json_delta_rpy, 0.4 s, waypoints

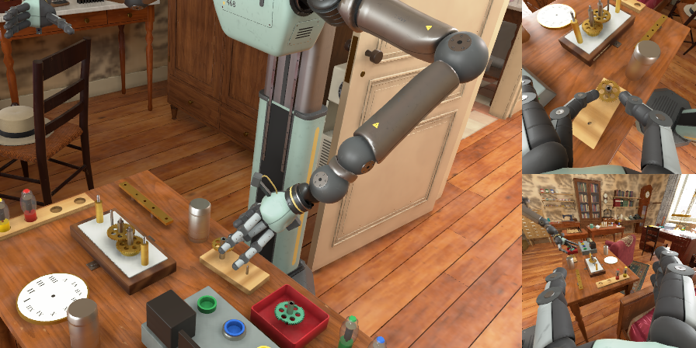R 536 -346 358, 41 91 -7, 91 -40 8, 126, tips 0 -75 145, 23 74 147, 0 74 147, -23 74 147. L 457 363 104, 42 -61 -67, -82 -57 0, 29, tips 0 24 145, 23 -103 129, 0 -22 147, -23 -102 129. Base. Camera 1090 978 791, -64 -57 -52, -71 70 10

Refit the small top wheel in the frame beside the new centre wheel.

{"right": {"position": {"x": 0.2, "y": -0.8, "z": -0.4}}, "left": {"position": {"x": 6.8, "y": -9.5, "z": -16.5}, "rotation": {"roll": 0.3, "pitch": -0.3, "yaw": -0.8}, "grip": 0.17, "thumb": {"thumb_x": 0.0, "thumb_y": -5.0, "thumb_z": -2.0}, "index": {"index_x": 0.0, "index_y": 3.0, "index_z": 2.0}, "middle": {"middle_x": 0.0, "middle_y": 6.0, "middle_z": -2.0}, "ring": {"ring_x": 0.0, "ring_y": 2.0, "ring_z": 2.0}}, "base": {"forward": -0.5, "left": 0.8, "turn_left": 0.0}}
